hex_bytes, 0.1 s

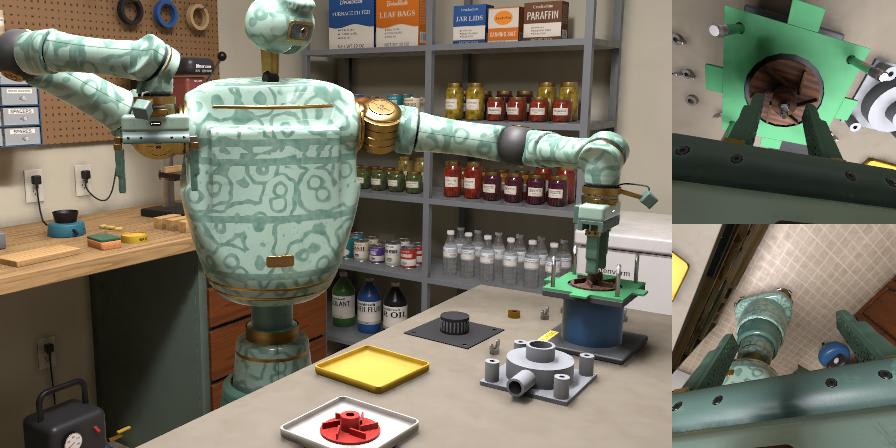R -309 161 1294, 0 100 0, -98 0 -22, 110. L 497 332 1399, -1 100 1, -58 0 -81, 44. Base. Camera 493, 0 18 98, 100 0 0

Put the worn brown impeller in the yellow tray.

8008008008008008000007FF80582C80080080099F800800800
